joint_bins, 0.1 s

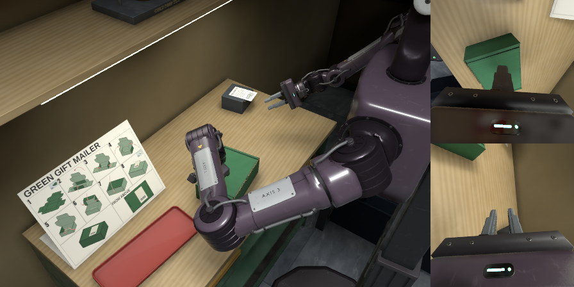R joints 15 87 -65 100 15 15 0, 491 -371 170, 75 46 -48, 57 -7 82, 22. L joints 59 39 -74 97 -66 -21 28, 499 76 155, 19 -30 -94, 93 -24 26, 0. Torso joints 875. Base. Camera 64 793 1076, 37 -63 -68, -87 -50 -1

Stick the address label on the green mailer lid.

125 119 128 110 141 132 125 51 130 120 133 113 116 138 150 0 128 128 128 128
